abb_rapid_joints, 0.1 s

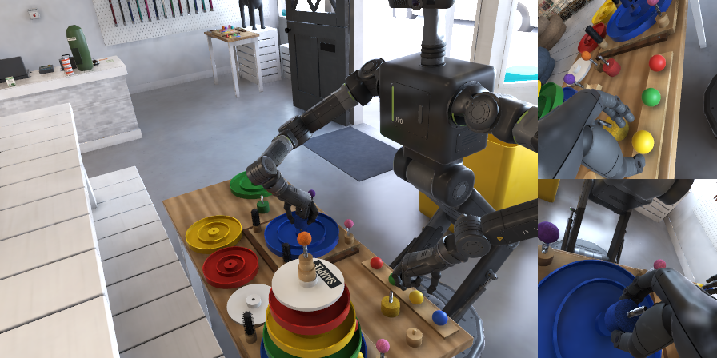R joints 57 26 -63 80 93 -102 -102, 399 -108 85, 0 0 -100, -88 47 0, 36, tips 15 20 124, 24 71 126, 6 72 125, -10 43 56, -22 42 51. L joints 20 88 -60 127 68 -22 -11, 282 288 61, 0 0 -100, -62 78 0, 47, tips 15 -16 124, 24 -77 126, 6 -78 125, -10 -40 66, -22 -39 60. Torso joints 288. Base. Camera 890 880 845, -33 -81 -48, -90 42 -10
T_ROB_R: MoveAbsJ [56.8,25.6,-63.0,79.5,93.3,-102.1,-101.6], vmax, fine, tool0;
T_ROB_R: g_MoveTo 36.4;
T_ROB_R: Set_thumb [15.0,20.1,124.2];
T_ROB_R: Set_index [24.0,71.2,125.5];
T_ROB_R: Set_middle [5.9,71.8,125.2];
T_ROB_R: Set_ring [-10.1,43.3,55.6];
T_ROB_R: Set_little [-21.9,42.1,50.8];
T_ROB_L: MoveAbsJ [20.1,87.9,-59.6,126.5,68.2,-22.5,-11.4], vmax, fine, tool0;
T_ROB_L: g_MoveTo 46.9;
T_ROB_L: Set_thumb [15.1,-15.6,124.2];
T_ROB_L: Set_index [23.8,-77.4,125.8];
T_ROB_L: Set_middle [6.0,-77.7,125.1];
T_ROB_L: Set_ring [-9.6,-39.9,66.3];
T_ROB_L: Set_little [-21.6,-39.3,59.7];
Set_torso [287.5];
Set_base [0.0,0.0,0.0];

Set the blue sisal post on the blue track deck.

T_ROB_R: MoveAbsJ [56.6,25.8,-63.0,79.0,93.0,-102.0,-102.4], vmax, fine, tool0;
T_ROB_R: g_MoveTo 21.3;
T_ROB_R: Set_thumb [16.0,40.4,119.3];
T_ROB_R: Set_index [22.7,61.0,123.5];
T_ROB_R: Set_middle [5.7,62.5,122.2];
T_ROB_R: Set_ring [-10.5,42.9,55.6];
T_ROB_R: Set_little [-21.5,42.0,50.9];
T_ROB_L: g_MoveTo 47.1;
T_ROB_L: Set_thumb [15.2,-15.7,124.2];
T_ROB_L: Set_index [23.4,-78.2,125.9];
T_ROB_L: Set_middle [5.9,-77.7,125.0];
T_ROB_L: Set_ring [-9.6,-40.0,66.0];
T_ROB_L: Set_little [-21.4,-39.3,59.8];
Set_base [-0.1,0.1,0.0];
